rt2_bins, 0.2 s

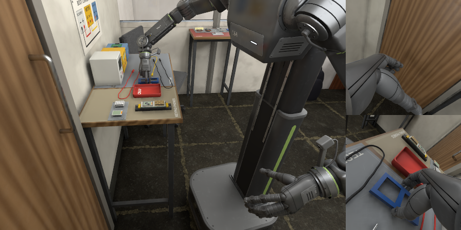R 389 -442 13, 0 0 -100, 19 98 0, 43, tips 12 11 105, 20 67 105, 4 67 105, -9 35 47, -18 35 43. L 263 373 106, 52 -71 -48, -78 -62 7, 81, tips 13 10 103, 18 -89 104, 3 -90 105, -11 -90 102, -24 -88 86. Base. Camera 531 603 517, -21 -79 -58, -97 26 1

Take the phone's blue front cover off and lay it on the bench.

0 128 128 127 128 128 128 164 126 120 135 128 133 130 129 132 130 128 128 128 128 128 128 128 128 128 128 128 128 0 128 128 128 128 128 128 128 128 128 128 128 128 128 128 128 128 128 128
